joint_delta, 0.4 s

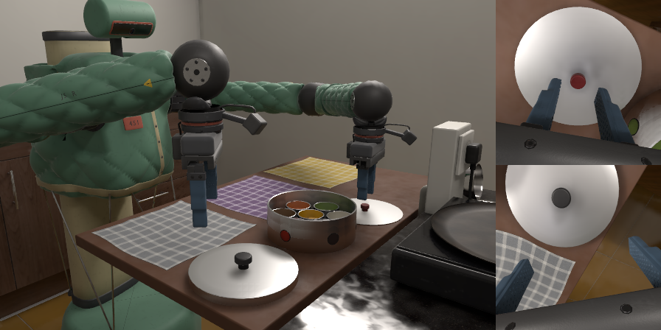R joints 94 63 -82 96 93 -102 3, 789 -471 913, 0 0 -100, 50 -87 0, 110. L joints 89 15 -83 72 87 -96 57, 916 -46 830, 0 0 -100, 0 -100 0, 40. Torso joints 448. Base. Camera 1189 -959 1146, -53 81 -26, 84 54 -2

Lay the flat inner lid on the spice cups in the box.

L494501499503496504501500 B500500500
